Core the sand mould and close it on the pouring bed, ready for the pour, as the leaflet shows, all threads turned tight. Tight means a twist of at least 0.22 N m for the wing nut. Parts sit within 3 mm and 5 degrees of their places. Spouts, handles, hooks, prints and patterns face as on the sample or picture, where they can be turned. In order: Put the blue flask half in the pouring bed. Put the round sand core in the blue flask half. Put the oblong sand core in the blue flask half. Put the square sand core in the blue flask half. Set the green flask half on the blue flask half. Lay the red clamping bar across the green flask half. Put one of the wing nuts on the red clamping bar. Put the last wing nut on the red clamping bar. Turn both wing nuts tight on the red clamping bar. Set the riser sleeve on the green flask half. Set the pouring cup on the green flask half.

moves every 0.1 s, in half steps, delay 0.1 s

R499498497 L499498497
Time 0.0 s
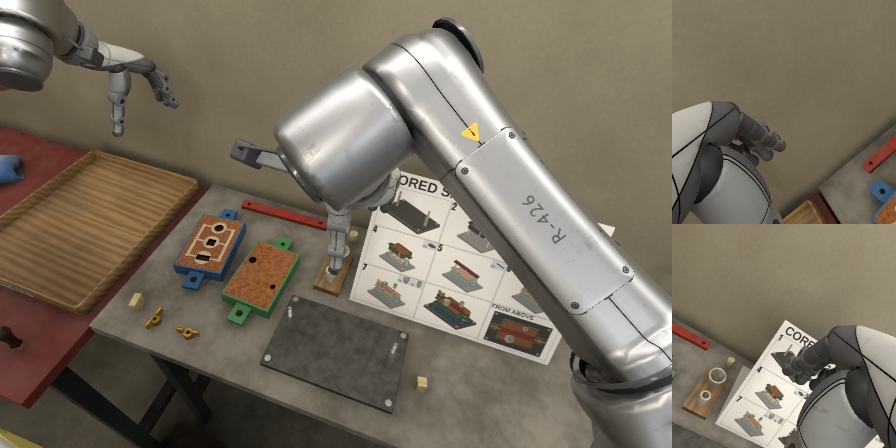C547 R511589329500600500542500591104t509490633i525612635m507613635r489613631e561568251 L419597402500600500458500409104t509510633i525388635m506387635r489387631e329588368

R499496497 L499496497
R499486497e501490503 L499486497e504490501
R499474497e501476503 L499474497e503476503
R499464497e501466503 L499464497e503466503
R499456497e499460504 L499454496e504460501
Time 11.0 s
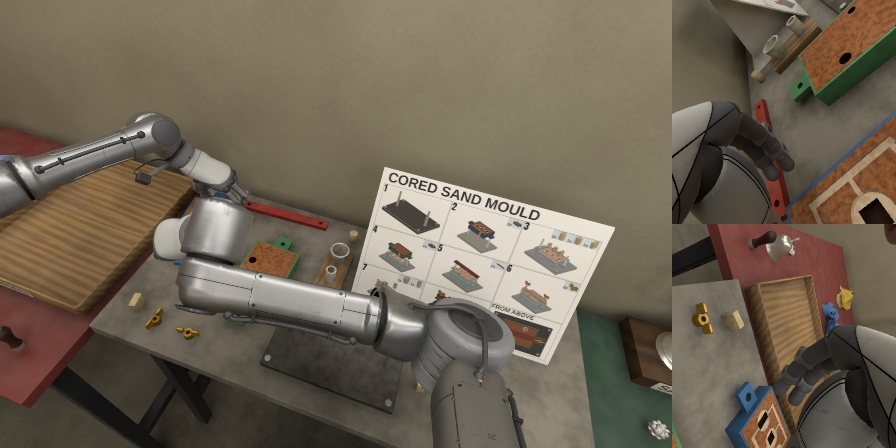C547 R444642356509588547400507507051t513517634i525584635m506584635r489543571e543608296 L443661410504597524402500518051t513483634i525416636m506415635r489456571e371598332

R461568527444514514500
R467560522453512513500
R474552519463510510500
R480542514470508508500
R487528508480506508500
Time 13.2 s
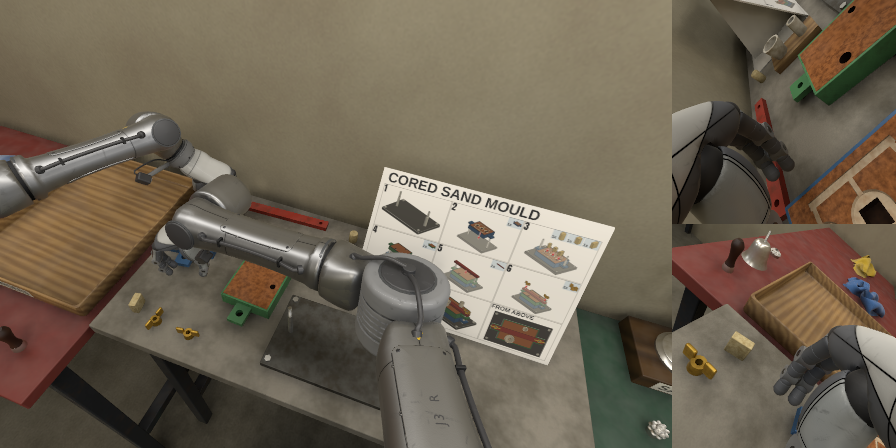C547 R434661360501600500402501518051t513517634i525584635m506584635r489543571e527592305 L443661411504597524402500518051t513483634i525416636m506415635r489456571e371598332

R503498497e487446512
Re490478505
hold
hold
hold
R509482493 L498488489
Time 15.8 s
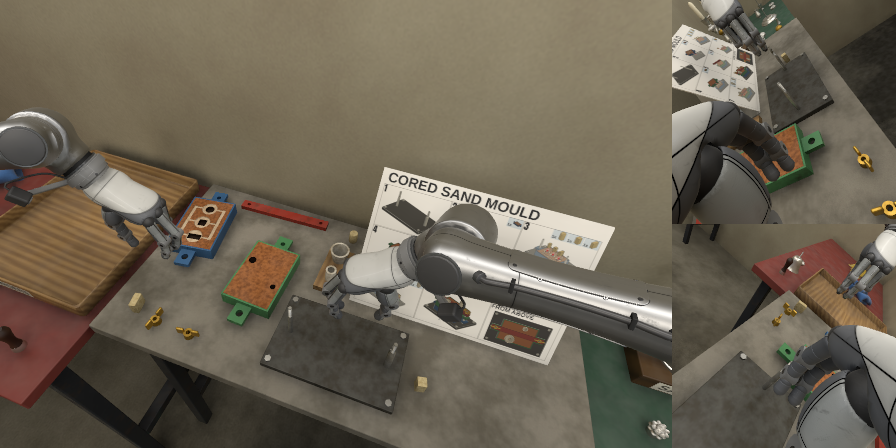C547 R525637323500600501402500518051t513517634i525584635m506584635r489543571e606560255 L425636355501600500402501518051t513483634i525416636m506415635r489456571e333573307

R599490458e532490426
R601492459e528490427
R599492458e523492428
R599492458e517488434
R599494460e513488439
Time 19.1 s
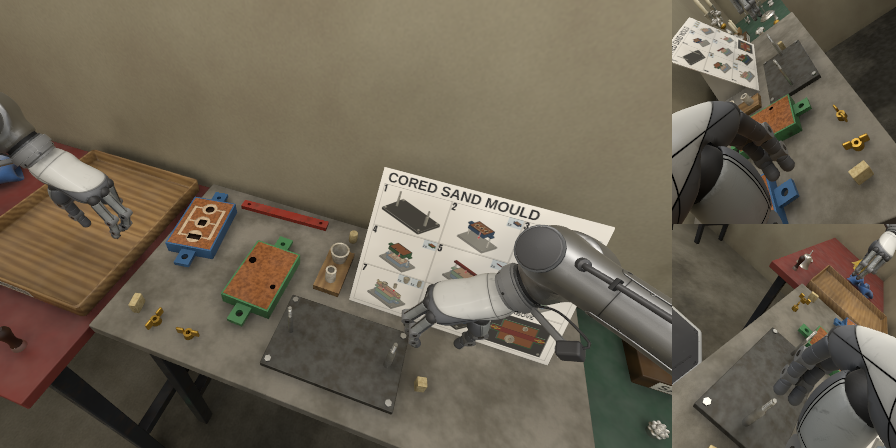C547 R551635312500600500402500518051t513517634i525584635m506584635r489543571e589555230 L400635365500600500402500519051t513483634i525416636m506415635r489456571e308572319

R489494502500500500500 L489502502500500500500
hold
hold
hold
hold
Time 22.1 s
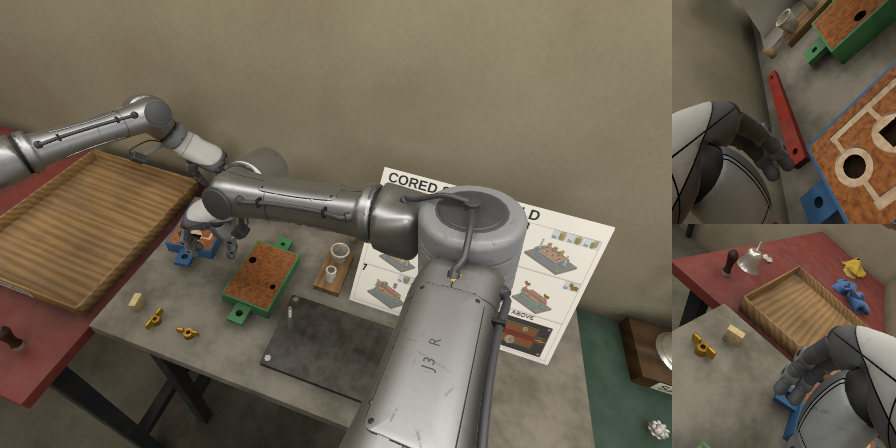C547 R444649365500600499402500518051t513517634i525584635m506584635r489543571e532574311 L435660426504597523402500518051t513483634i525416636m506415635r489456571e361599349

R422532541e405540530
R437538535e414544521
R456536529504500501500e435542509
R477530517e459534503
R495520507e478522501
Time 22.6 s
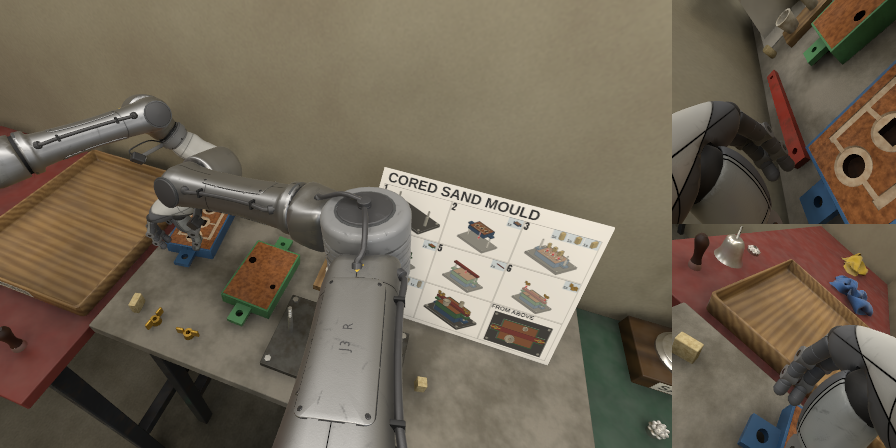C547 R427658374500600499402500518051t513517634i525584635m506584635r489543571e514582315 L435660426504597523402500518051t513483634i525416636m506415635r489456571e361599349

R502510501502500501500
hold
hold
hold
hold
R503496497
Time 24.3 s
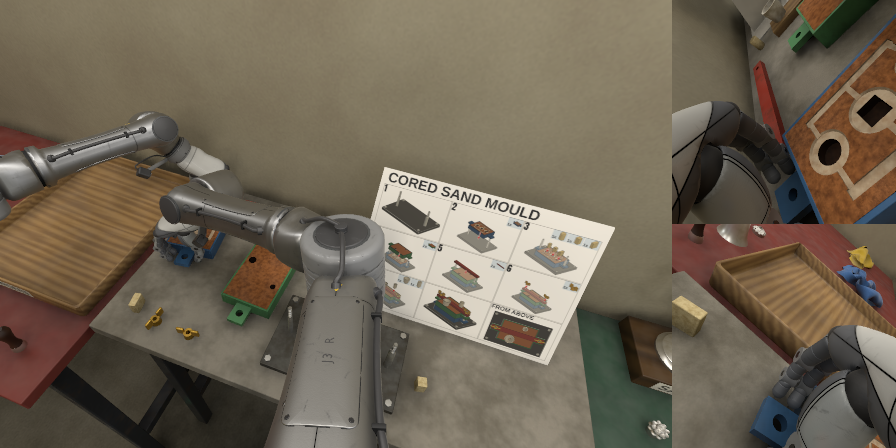C547 R426672376500600500402500518039t514523634i525578635m506578635r489543571e509593314 L435671426505597524402500518039t514477634i525423636m506421635r489456571e365604348

Rt501509500i500495500m500495500 Lt501491500i500502500m500505500
Rt500503499i500498499m500498499 L499498496t500498499i500502499m500502499
Rt501515496i499493498m500492497r500500498 Lt501486496i499507498m500506497r500500497
R501498496t502526491i498486496m500487494r500500497 Lt502475491i498514496m500513494
R501494496t503529490i498485496m500485494r500500497 L499494496t502472491i498516496m500514495r500500497
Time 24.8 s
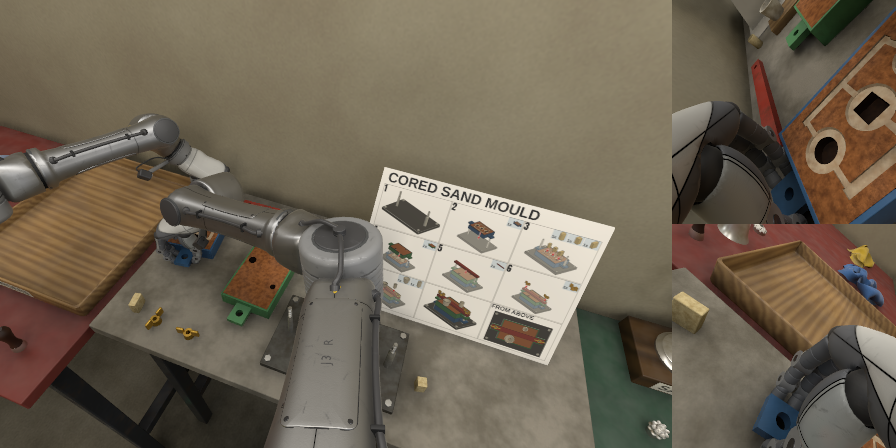C547 R426672376500600500402500518029t515527634i526573635m507573636r489543570e509592314 L435671426505597524402500518029t515472634i526426635m507426635r489456570e365604348

R502474494t503530489i498483495m499483493r500500497e501484504 L499474496t502472490i498517495m499515494r500500497
R507452492500496500500t503530490r500500497e511470504 L500452494500496500500t502472491r500500497
R527436482500488500500t503530490r500500497e532468500 L505432485500486500500t502472490r500500497
R548428466500478500500t503530489r500501497e550470496 L512426470500478500500t502472490m500515495r500499497
R564434455500474500500t503530489i498484495m500484494r500501497e563474490 L521432459502476501500t502471490i498516496r500499497
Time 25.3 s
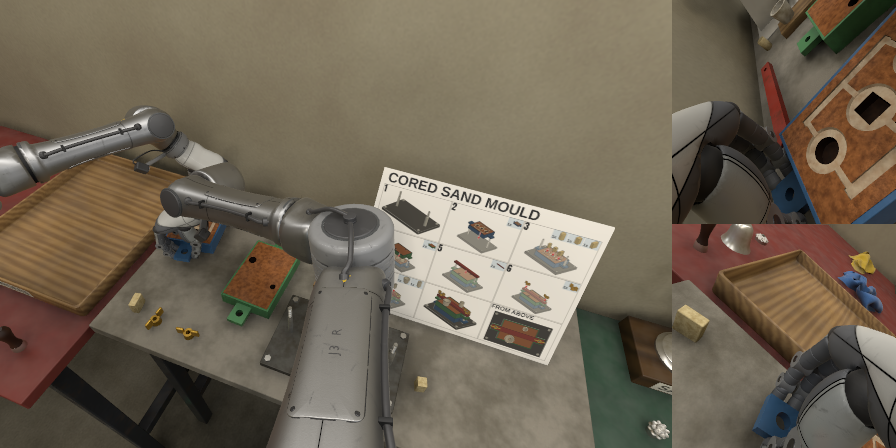C547 R429665375500600500401500514028t515528634i526572635m506572635r489543566e513587314 L435664425503597524401500514028t515471634i525427635m506427635r489456566e360601348

R572446451500474500500t503530490r500501497e567482483 L527446452502474501500t502471490r500499497
R577458450500474500500t503529490i498485496m499485494r500501497e563488482 L530458449501474498500t502471490r500499497
R578462451498474499500t503529490e560490479 L533464448499474497500t502471490
R579466449498472499500t503528491i498486496r500501499e560492474 L534466444499474497500t502471490r500499499
R579466449498472499500t503527491m500486494r500502499e556492473 L533466442500474500500t502471490r500499499
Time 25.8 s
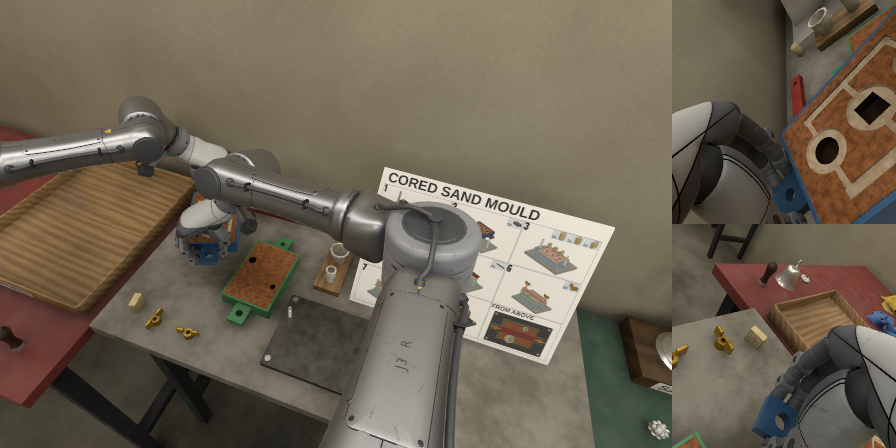C547 R450651362500600501401500487028t515528634i526572636m506572636r489545561e538580307 L443651412497597524401500486028t515471634i526427636m507427636r489454561e349598345

R579468449498474499500t502526492e552490473 L534470440500474500500t502471490
R578470451498474499500t502526492i498487496e550490471 L536470438500476500500t502472490m499514494
R580474454498474499500t502525492m499487495e546490472 L536472438500476500500t502472490i498515495
R579474455498474499500t502525492e541488472 L536474438500474500500t502472490
R579476455498472499500t502525492e540490470 L537476437500474500500t502471490
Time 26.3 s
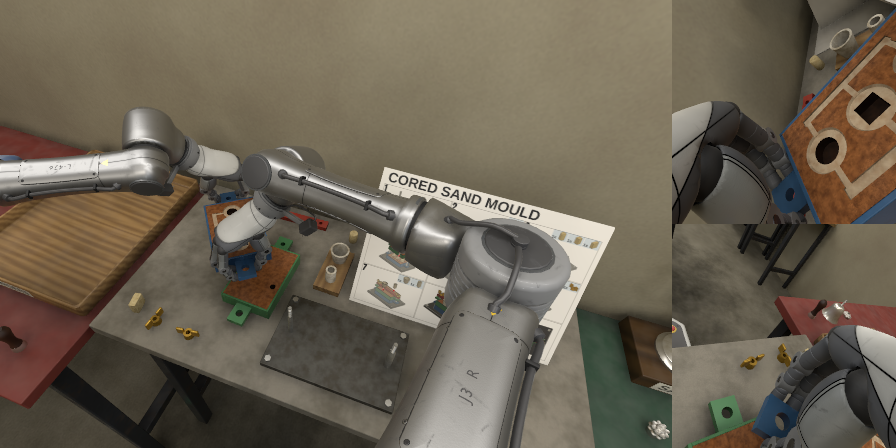C547 R472645349500600501407500462028t515528634i526572636m507572636r489547560e553576298 L452644396491597523407501462028t515471634i525427636m507427635r489454560e352604344

R579476455498472499500t503526492e538492469 L538476435500474500500t502471490
R577476455498474499500t503527491i498486496m499486494e536492468 L538476433499474502500t502471490
R576478457498474499500t503527491e534486469 L541478432499474502500t502471490
R576480459498474499500t503527491e532488469 L541478432500476500500t502471490
R575480461499474497500t503527491e529488470 L539482431500476500500t502471490
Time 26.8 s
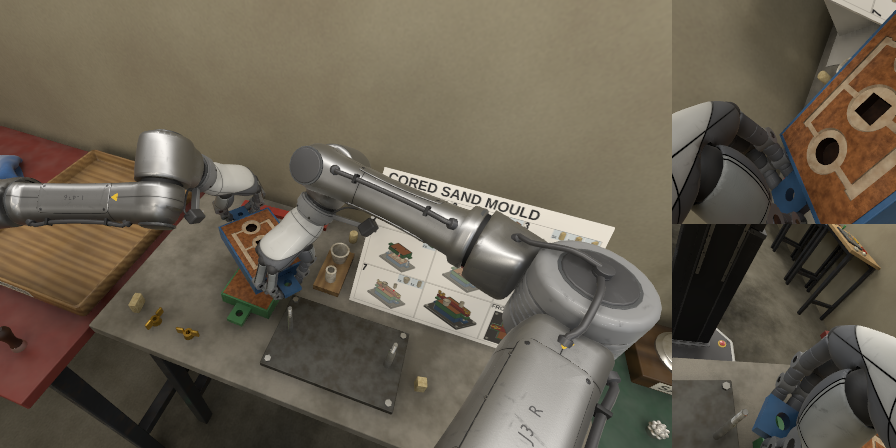C547 R493640338500600500420500440028t515528634i526572636m507572636r489547560e565573288 L462639379486597520420500440028t515472634i525427635m506427635r489454560e364609345

R575480461501472498500t503527491e524488472 L541480430499474502500t502471490
R573484460498472499500t503527491e528490469 L542482428499474502500t502471490
R573484462498474499500t503527491e523488472 L544482428500474500500t502471490
R573486462499474497500t503527491e525490471 L545486427499474502500t502471490
R572488464499474497500t503527491e521492471 L543488426499476502500t502471490e588496497
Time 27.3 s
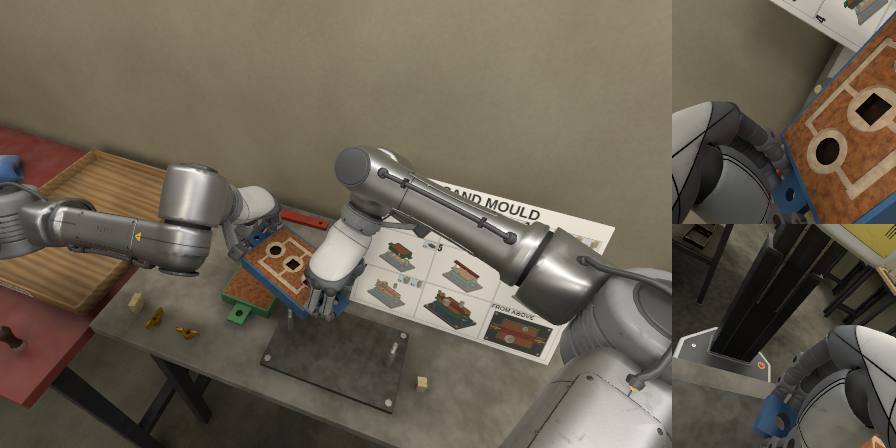C547 R511637329500600500435500424028t515528634i526572636m507572636r489547560e572570280 L473636362482597516436501424028t515472634i525427635m506427635r489454560e381614346

R569492465498474499500t503527491e518494472 L545492425499476502500t502471490e582468507
R567496466500474500500t503527491e518496472 L545498427499474502500t502471490e585448512
R564502467501474498500t503527491e516500474 L545504427500474500500t502471490e583428516
R556518473499474497500t503527491e510510484 L539518431500474500500t502471490e578422512
R545532482499476497500t503527491e505518493 L529532442500476500500t502471490e569434503
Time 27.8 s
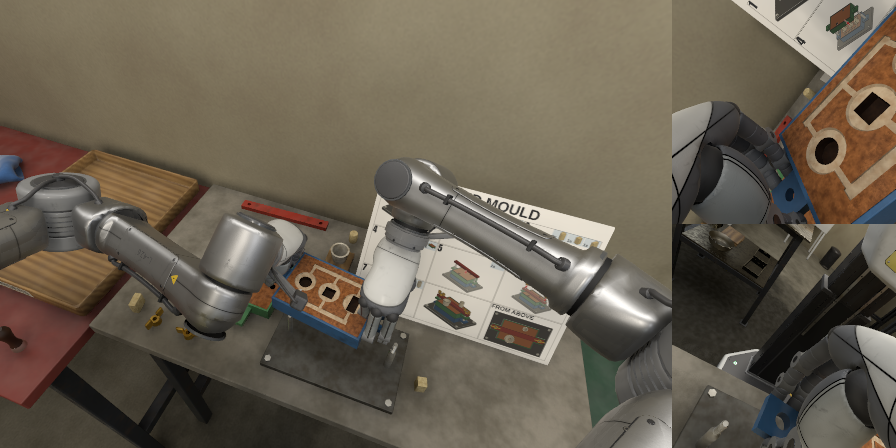C547 R533637319500600501458500409028t515528634i526572636m507572636r489547560e579569269 L487637340478597511458501409028t515471634i525427635m506427635r489454560e409600347

R524538491500484500500t502527491e499524502 L514538467498486499500t502471490e540456501
R505534498t502527491e495522507 L501532490498494499500t502471490e514476503
R496518499t502527491e495514509 L496516499t502471490e503486503
R494500498501500498500t502527492e495506507 Lt502471490e499494502
R497494497501500498500t502527492e495504507 Lt502471490
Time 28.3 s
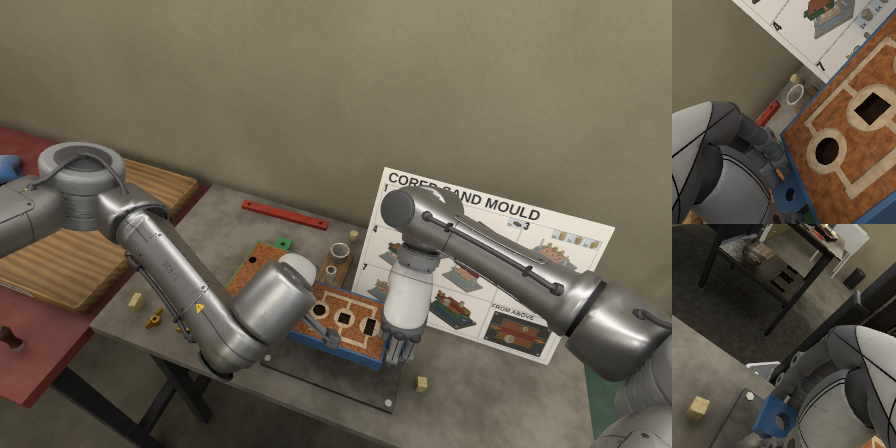C547 R538647317500600500467500405028t515528634i526572636m507572636r489547560e579573268 L490646334477597508467500405028t515471634i525427635m506427635r489454560e415594348

Rt502527491e495504507 Lt502471490
Rt502527492 Lt502471490
Rt502526492 L496496499t501471490
R492496497t502527492 L494498500t501471490e496492505
R491498497t502527491 L492500499500502500500t501471490e497482508
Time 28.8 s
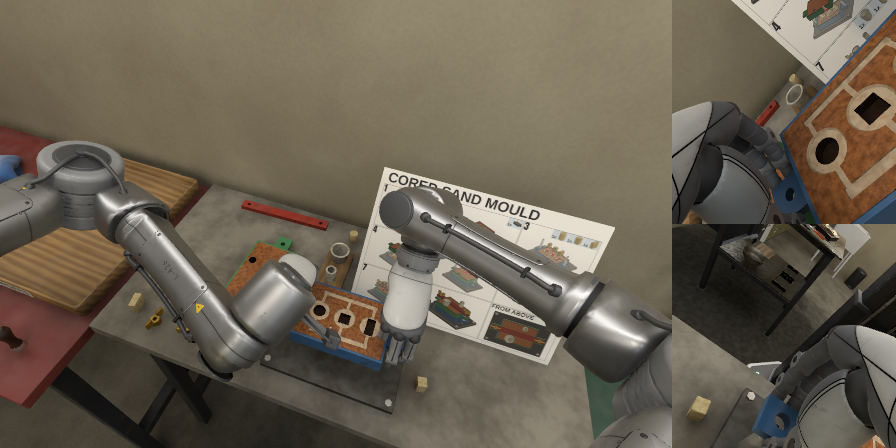C547 R538647317500600500467500405028t515528634i526572636m507572636r489547560e579573268 L490646334477597508467500406028t515471634i525427635m506427635r489454560e414594348

R492500497t502527491 L494502498t501471490e500480506
R497502497t502527491 L497504497t501471490e501482504
R499508497t502527491 L499508497t501471490e503484503
R497514497t503528491 L497514497t501471490e503484503
R496522499t502528491 L496522499t501471490e506482502
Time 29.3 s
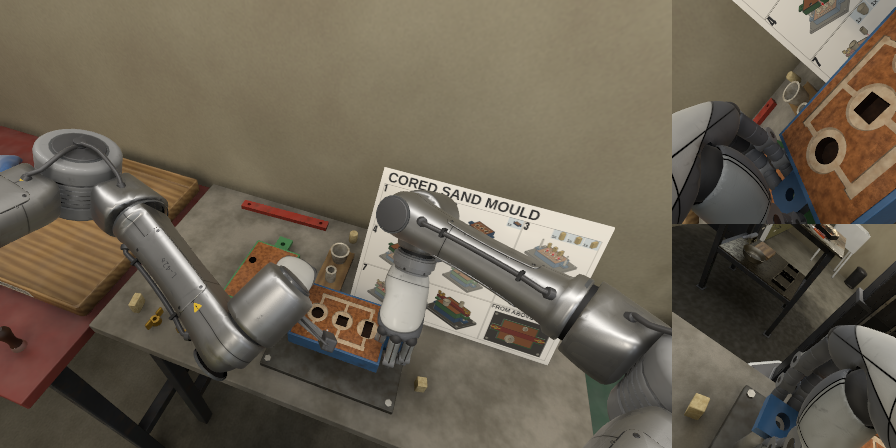C547 R537650317500600500467500405028t515528634i526572636m506572636r489547560e578576269 L489649334477597509467500406028t515471634i525427635m506427635r489454560e415589349

R496528499t502528491 L496528499t501471490e510476501
R496530499t502527491 L496530499t501471490e511482500
R499530497t502527491 L497532497t501471490e507498498
R499530497t502527491e493518508 L499532497t501471490e503512497
R497530497t502527491e492518510 L496530499t501471490e502520494
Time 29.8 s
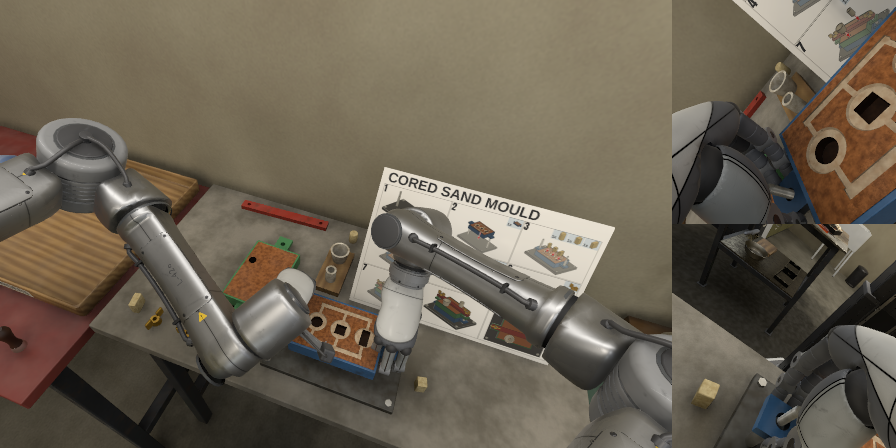C547 R537660317500600500467500405028t515528634i526572636m506572636r489547560e577581270 L489659334477597508466500406028t515471634i525427635m506427635r489454560e417588348

R496522499t502528491e493516508 L496522499t501471490e499516496
R496516499t502528491e494514506 L496518499t501471490e501512496
R497512497t502527491e494512506 L497514497t501471490e501510498
R497512497t502527491e494512506 L497512497t501471490e501510498
R499510497t502527491e494512506 L499510497t501471490e501508498
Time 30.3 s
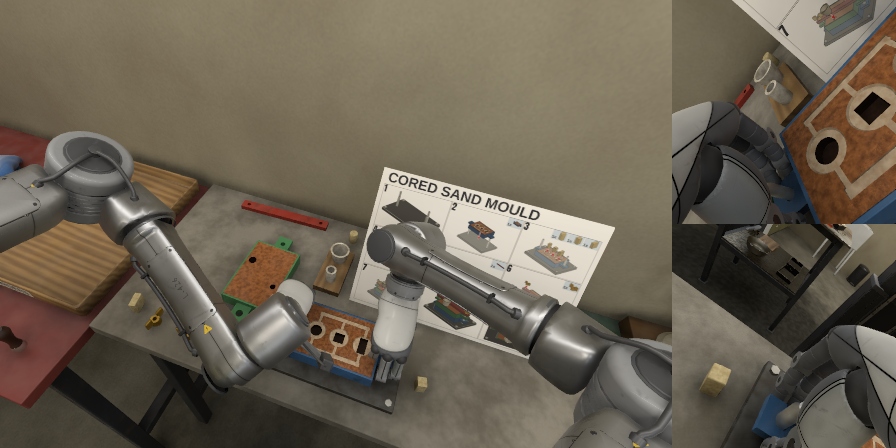C547 R537667317500600500467500405028t515528634i526572636m506572636r489547560e576584271 L489666334477597508467500406028t515471634i525427635m506427635r489454560e417591347

R498504499t502527491e496508505 L498506499t501471490e501506498
R496498499t502527491e496504505 L496500499t501471490e500502500
Rt502528491e496504505 Lt501471490
Rt502528491 Lt501471490
Rt502528491 Lt501471490
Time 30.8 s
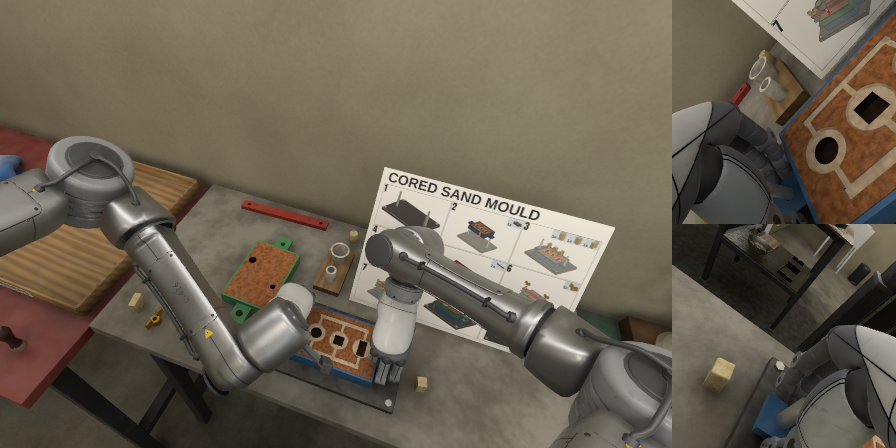C547 R537669317500600500467500405028t515528634i526572636m506572635r489547560e576585271 L489668334477597509467500406028t515472634i525427635m506427635r489454560e418592347

R499502497t501521494i499489497m500489496 L496504499t500478493i499511497m500511496
R499500497t500507498i500496499m500496499 L496502499t500492498i500504499m500504499
Rt500499500i500501500m500501500 L497498497t500501500i500499500m500499500
R498498499
Ri500501500m500501500 Li500499500m500499500
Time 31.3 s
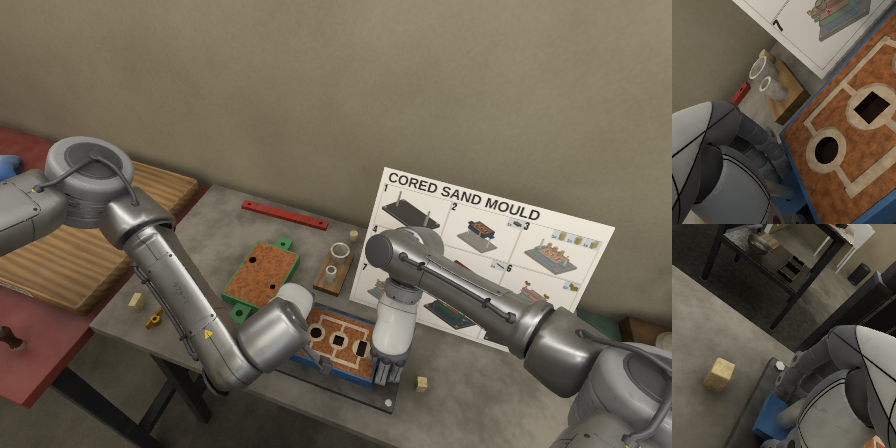C547 R537669317500600500467500405031t514525634i526573636m507573636r489547560e576586271 L489668334477597509467500406031t515473634i526426635m507426635r489454560e418592347

Rt500500499i500501500m500501500 Lt500501500
Rt500498500i500503500m500503500 Lt500502500i500497500m500497500
Rt499495500i500507500m500507500r500498503 L498498499t499507500i500493500m500493500r500501503
R499496497t499493500i500508500m500508500r500497507 L498496499t499508500i500490500m500492500r500501506
R499484497t499495500r500497507 L498486499t499505500i500494500m500495500r500501507
R496468499r500499506 L498472499r500501506
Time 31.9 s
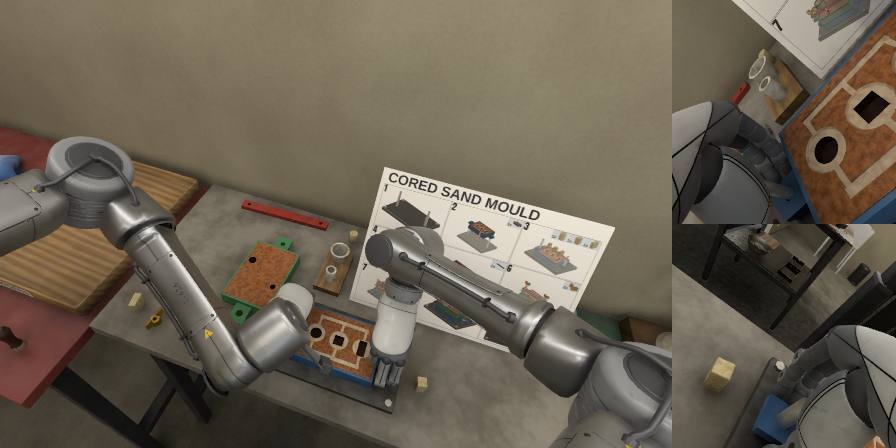C547 R537669317500600500467500405043t514521634i526580636m507580636r489545563e576585271 L489668334477597508466500406045t514479634i526418636m507419635r489455563e418592347

R496446499r500500504 L496454499i500501500r500501505e497472508
R496426499500502500500r500500503 L496438499r500501504e499458510
R497408497500506500500t500501500 L498420499i500501500e500444511
R496398494500512500500 L494410500499502497500e495418513
R489394490501532504500r500500501 L463424508496514492500e447420526
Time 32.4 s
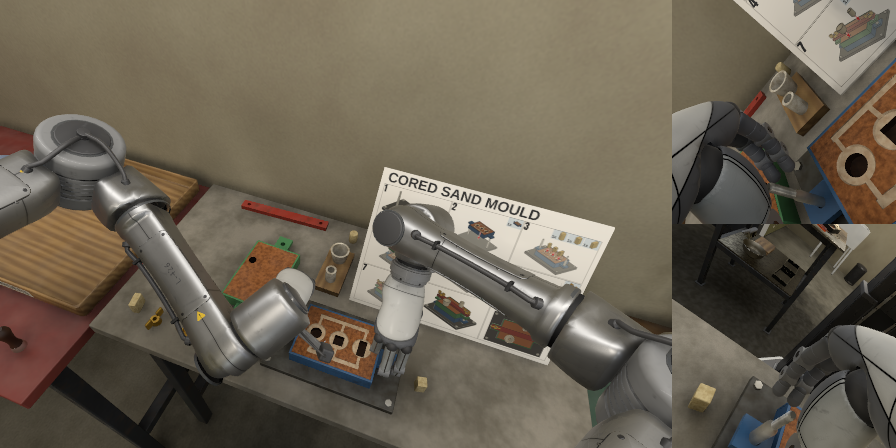C547 R537653317500600501466501406048t513518634i526583636m507583636r489544570e578576269 L489654334477597509466500406048t513481634i526417636m507417635r489456571e417583349

R480398485502552507500t500502500i500497500m500498500 L430446520494528487500e388442535
R464402488504560508500t501505500i500494500m500494500e522448450 L408464527492536487500
R451406494504562508500i500494500e516446453 L400472531490540486500
R440416509506562506500t501504500m500496500 L398480530488540485500
R432432525506562506500t500505499i499496499m500497499r500500499 L400482531488538485500
